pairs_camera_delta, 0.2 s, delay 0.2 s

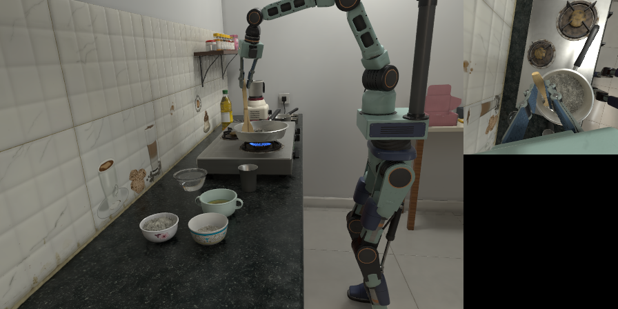R 60 -321 1454, -13 85 51, 97 0 25, 20. Base. Camera 501, -6 -95 -29

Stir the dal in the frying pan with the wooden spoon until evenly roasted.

position x=-17 y=-28 z=+34 rotation rx=+9.6 ry=-5.0 rz=+1.0 grip=-20 | base forward=+0 left=+0 turn_left=+0.0
